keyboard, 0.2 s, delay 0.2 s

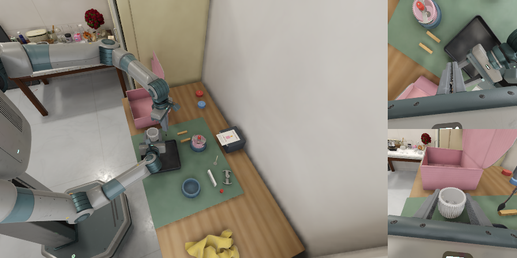R -177 938 668, -14 34 93, 99 0 15, 65. L -95 827 621, 6 100 -2, -38 0 -93, 3. Base. Camera 989, 5 80 60, 100 -6 0

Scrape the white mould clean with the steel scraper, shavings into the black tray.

R> x9 L> a14 f1 w7 k1 q8 l1 x3
